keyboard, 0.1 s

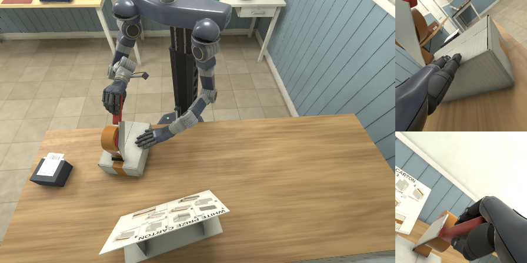R -327 662 524, -9 69 -72, -7 -73 -68, 16, tips 15 30 124, 21 61 127, 4 62 126, -13 53 122, -27 55 110. L -187 889 502, -30 95 -10, 91 32 26, 31, tips 55 -104 74, 27 -145 95, 4 -155 99, -18 -146 96, -40 -124 84. Base. Camera 1745, 3 84 54, 100 -3 0

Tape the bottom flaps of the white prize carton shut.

R> x15 L> s1 x15 ring 0 1 0 B -2 -1 0.0
